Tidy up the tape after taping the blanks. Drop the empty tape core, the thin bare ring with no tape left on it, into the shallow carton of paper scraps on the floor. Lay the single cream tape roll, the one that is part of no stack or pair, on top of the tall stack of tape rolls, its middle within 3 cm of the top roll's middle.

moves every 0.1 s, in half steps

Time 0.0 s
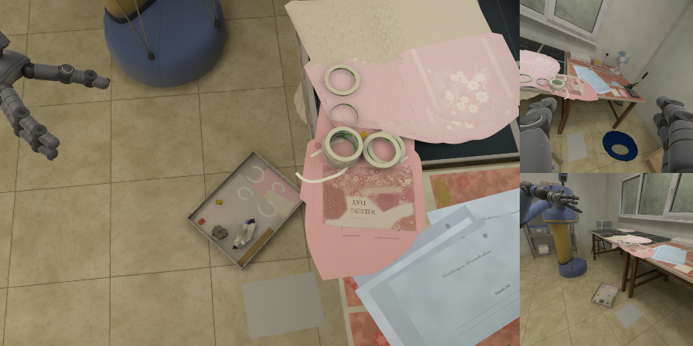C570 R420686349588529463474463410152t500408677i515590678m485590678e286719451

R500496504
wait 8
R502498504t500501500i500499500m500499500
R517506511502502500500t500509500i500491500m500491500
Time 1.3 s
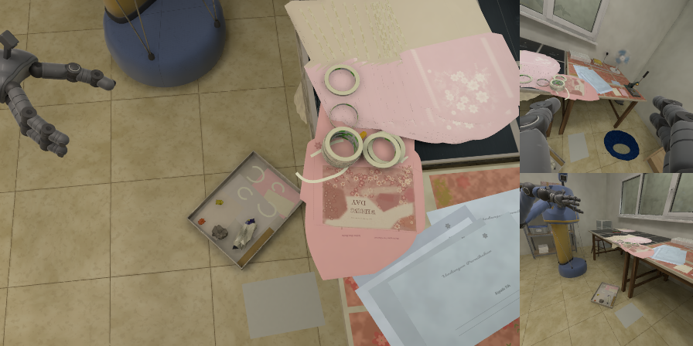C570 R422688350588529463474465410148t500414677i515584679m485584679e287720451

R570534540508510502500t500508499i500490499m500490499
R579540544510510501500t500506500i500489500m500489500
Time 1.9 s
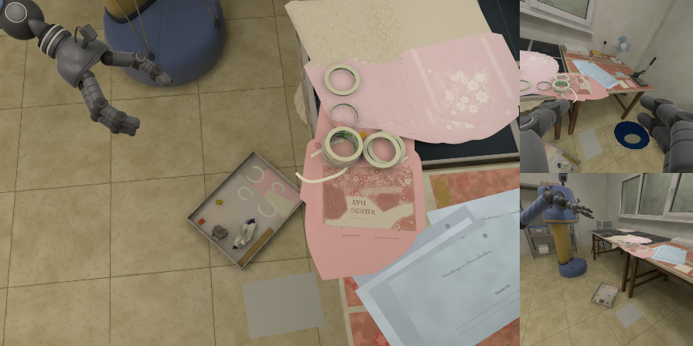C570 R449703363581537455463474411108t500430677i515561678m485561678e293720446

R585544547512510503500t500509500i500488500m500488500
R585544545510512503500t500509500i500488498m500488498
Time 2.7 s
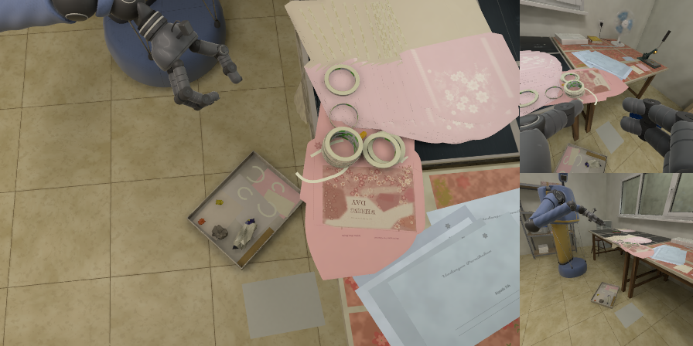C570 R485723382572548449449487415054t500454674i515530661m485530661e322728431

R572538540510510501500t500511484
R564532536508508502500t500510490i500495500m500495500e595568517
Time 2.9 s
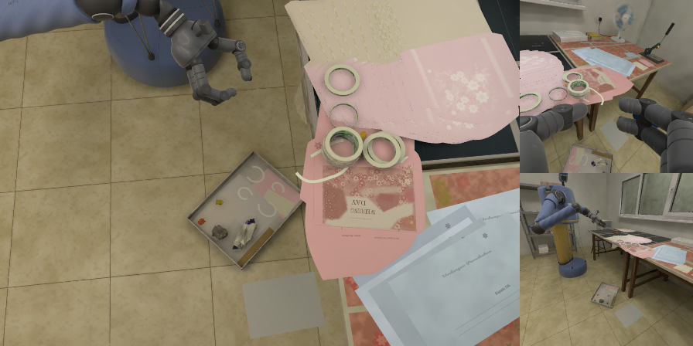C570 R493728386569550448446490417040t500463663i515525660m485525660e332734431

R560530535508508504500t500508496i500496500m500496500e606588534
R558528533508508504500t500507499e613588544
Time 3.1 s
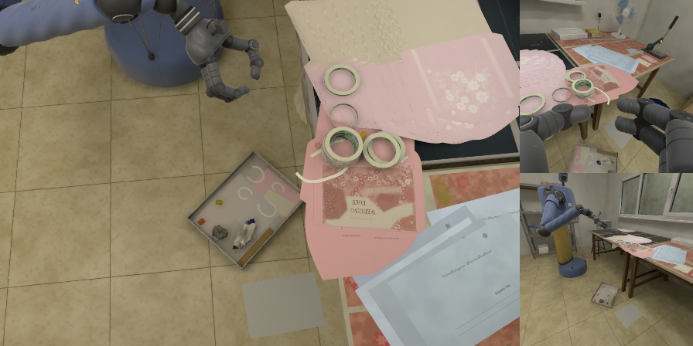C570 R499732389568552448444492418032t500468658i515523660m485523660e344743434

R558530533508508504500t500505500i500498500m500498500e607580550
R560532533508508504500t500507500e611576556
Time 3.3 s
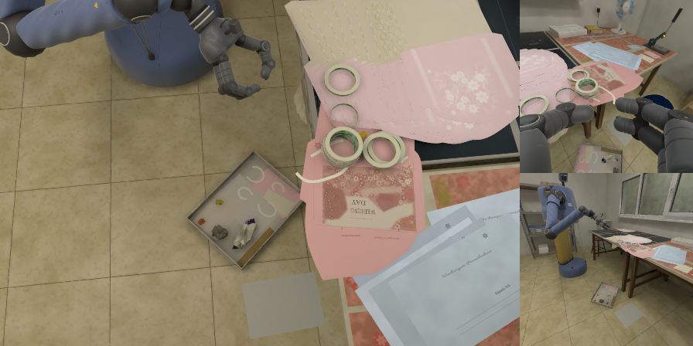C570 R506735392566555448441494419027t500472658i515522660m485522660e356751439

R562532535508510504500t500504499i500498499m500498499e613568558
R562530535508510506500t500504500i500499500m500499500e616560562
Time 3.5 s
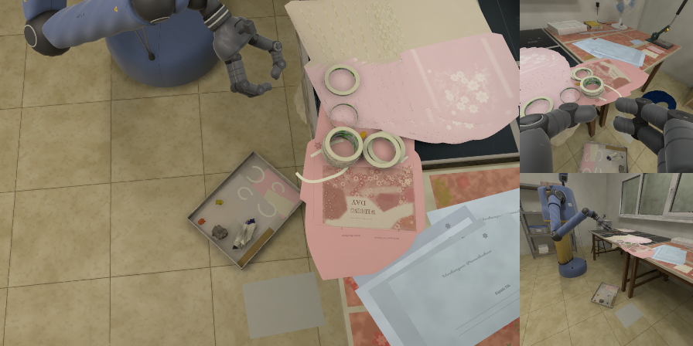C570 R512739396563557448439496421023t500475658i515521660m485521660e368759446

R562530535510508505500t500503499i500496499m500496499e620554567
R560532533510508507500t500501501i500501501m500501501e616544570
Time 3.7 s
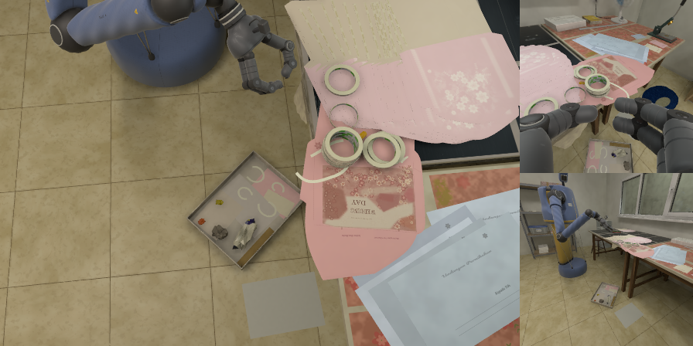C570 R519743399561560448437497422020t500477658i515520660m485520660e381765453

R560534533511508509500e620538573
R558532531511508509500t500500501e618528574
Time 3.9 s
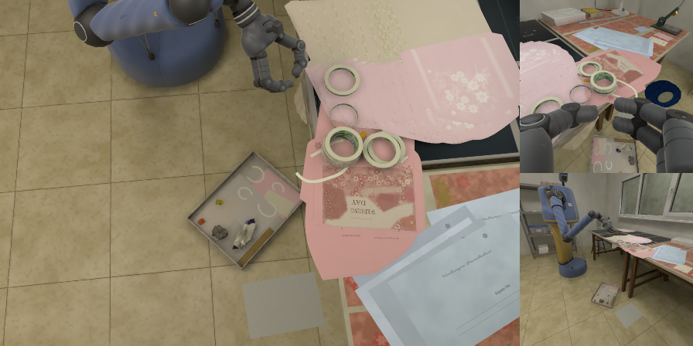C570 R524746402558563449435498424020t500477658i515520660m485520660e394769461

R558532533511508509500i500501500m500501500e616520572
R558532531511508511500e619512580
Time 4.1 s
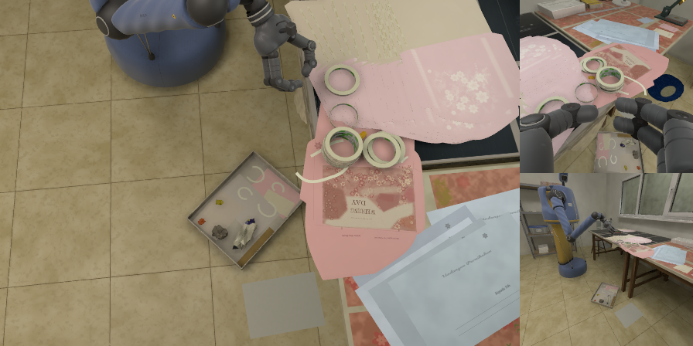C570 R532751405554568451433499426021t500477659i515521660m485521660e407772470

R560534533513508513500e609508584
R564534534515508513500e594502575
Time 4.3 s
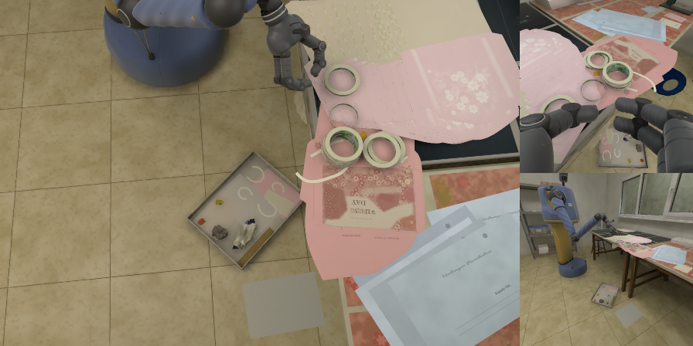C570 R538755409550573453432500427021t500477659i515521660m485521660e420773480

R568538536515508515500e575492552
R566540536515508517500e558488529
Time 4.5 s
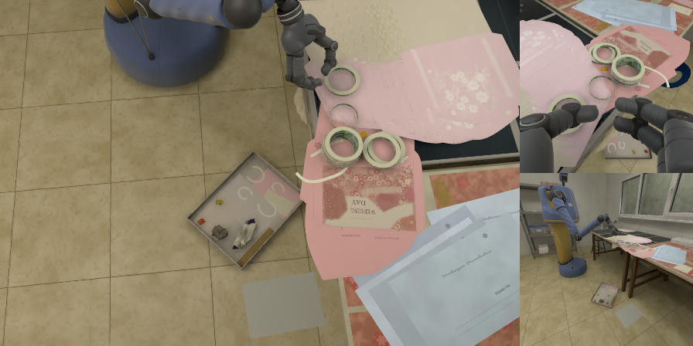C570 R545760413545578457430501429021t500477659i515521660m485521660e430772488

R554534529513508515500e539484510
R539522520509504512500e524486499
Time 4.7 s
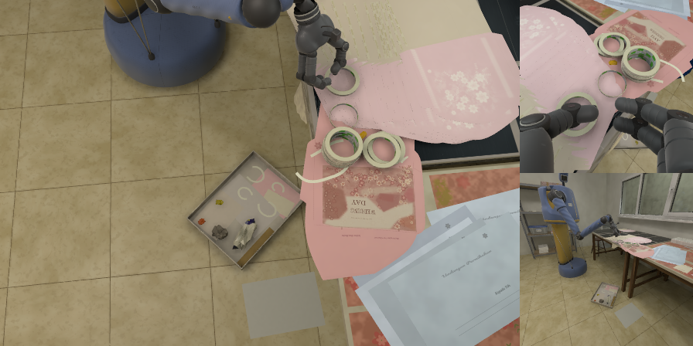C570 R552765416538583460428500431021t500477659i515521660m485521660e435771491

R517508509e508492492
R502500504500502500500e497498490
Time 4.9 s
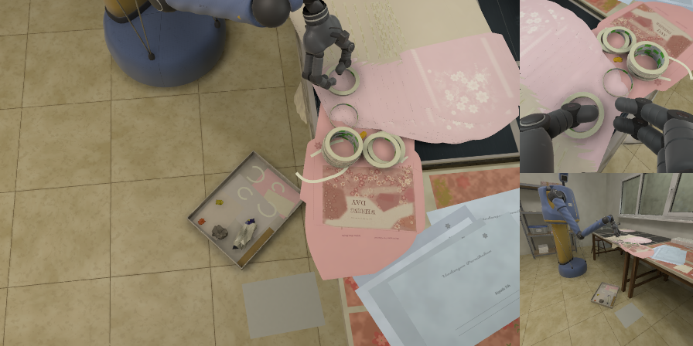C570 R554766417536585462428500431021t500477659i515521660m485521660e437770491

Re493500490
hold
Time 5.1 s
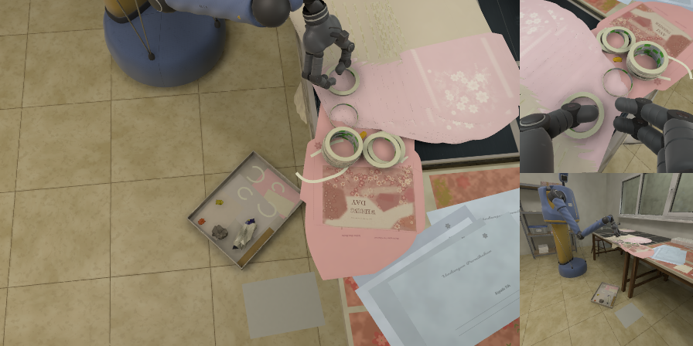C570 R554766417536585461427500432021t500477659i515521660m485521660e437770491

hold
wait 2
R498494502
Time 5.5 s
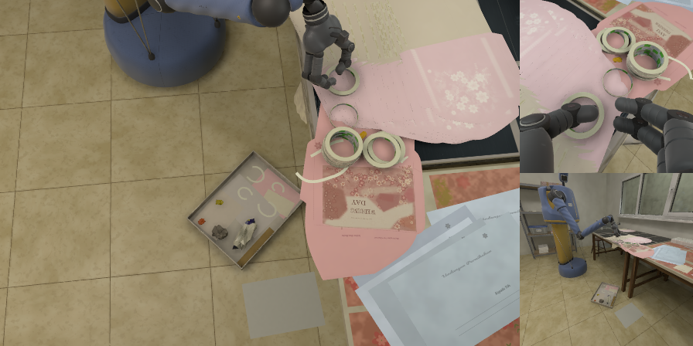C570 R554766417536585461427500432021t500477659i515521660m485521660e437770490

hold
hold
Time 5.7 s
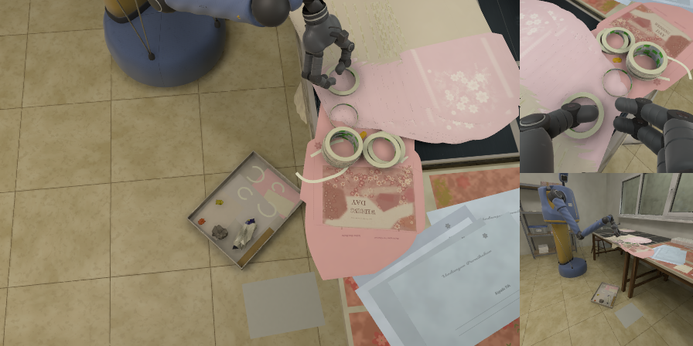C570 R554766417536585461427500432021t500477659i515521660m485521660e437770491

hold
R508502494506506504500
